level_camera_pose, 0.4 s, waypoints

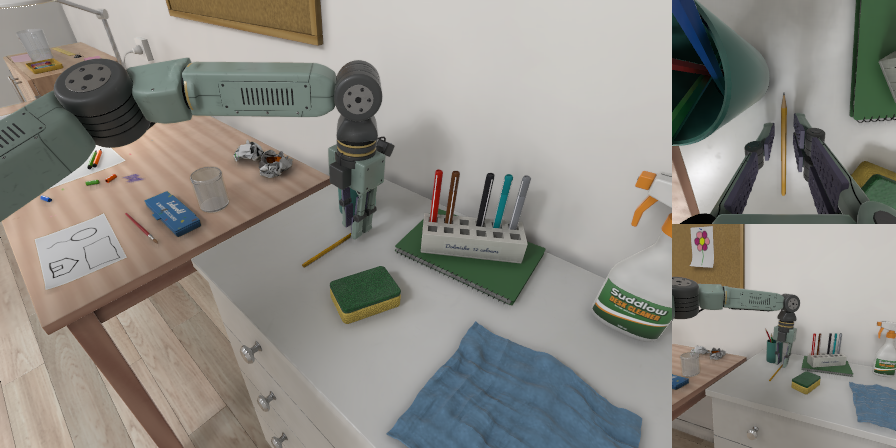R 11 430 570, -4 100 4, 68 6 -73, 24. Camera 461, -3 61 80, 100 5 0
R503607393496600504568506427024

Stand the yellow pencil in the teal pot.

R503609393496600504568506427024
